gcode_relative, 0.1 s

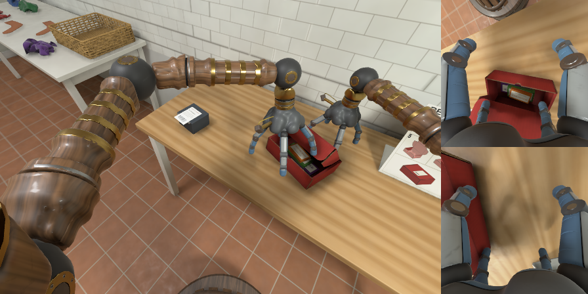R 821 -369 60, -1 1 -100, -8 -100 -1, 195, tips 0 -109 179, 110 0 179, 0 110 179, -109 0 179. L 621 -129 149, -19 -17 -97, -1 99 -17, 195, tips 0 109 179, 110 0 179, 2 -109 179, -111 -1 178. Base. Camera 116 11 721, 64 11 -76, 17 -99 0

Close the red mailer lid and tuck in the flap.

T2 G91 G1 X-2.6 Y-0.7 Z2.5 A1.3 B-1.2 C1.7 S195.4
